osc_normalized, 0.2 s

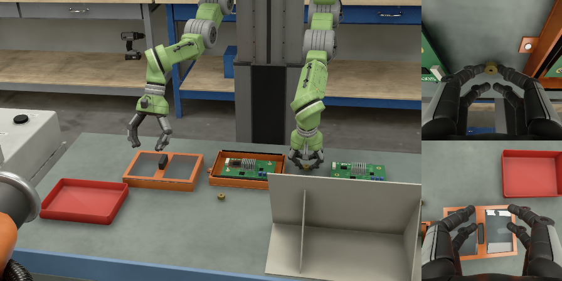R 560 -289 135, 46 -9 -89, -2 -100 9, 55, tips 19 -36 146, 18 36 147, -18 36 146, -18 -36 146. L 423 173 27, -35 0 -94, -1 -100 0, 17, tips 18 15 147, 18 -18 147, -18 -9 145, -18 10 144. Base. Camera 1821 212 917, -84 -20 -50, -21 98 -5

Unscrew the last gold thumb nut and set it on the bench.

[0.000, 0.000, 0.000, 0.000, 0.000, 0.000, 0.12, 0.000, 0.000, 0.000, 0.000, 0.000, 0.000, 0.000, 0.000, 0.000, 0.000, 0.000, 0.000, -0.001, 0.001, -0.027, 0.000, 0.000, 0.000, 0.96, 0.000, 0.006, 0.006, 0.000, -0.008, 0.006, 0.000, -0.004, 0.007, 0.000, 0.004, 0.007, 0.000, 0.000, 0.000]
